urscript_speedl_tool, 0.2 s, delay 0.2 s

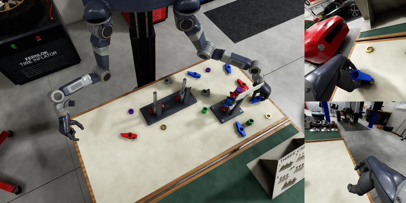R -422 984 362, 46 88 -10, -22 0 -98, 32, tips 15 14 124, 15 79 125, 7 44 74, -10 40 66, -22 39 60. L 667 1075 626, -7 98 -16, -91 0 40, 18, tips 15 -23 124, 15 -68 125, 7 -44 72, -10 -40 64, -21 -40 58. Base. Camera 1094, -2 87 50, 100 2 0

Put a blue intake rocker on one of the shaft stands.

speedl(in_tool([0.000, 0.000, 0.000, 0.00, 0.00, 0.00]), a=5) # right
rq_move(170) # right
set_thumb([0.000, 0.000, 0.000]) # right
set_index([0.000, 0.000, 0.000]) # right
set_middle([0.000, 0.000, 0.000]) # right
set_ring([0.000, 0.000, 0.000]) # right
set_little([0.000, 0.000, 0.000]) # right
speedl(in_tool([0.009, -0.002, -0.054, 0.00, 0.00, 0.00]), a=5) # left
rq_move(246) # left
set_thumb([0.000, 0.000, 0.000]) # left
set_index([0.000, 0.000, 0.000]) # left
set_middle([0.000, 0.000, -0.005]) # left
set_ring([0.000, 0.001, -0.009]) # left
set_little([-0.002, 0.000, -0.008]) # left
set_base([0.000, 0.000, 0.00])
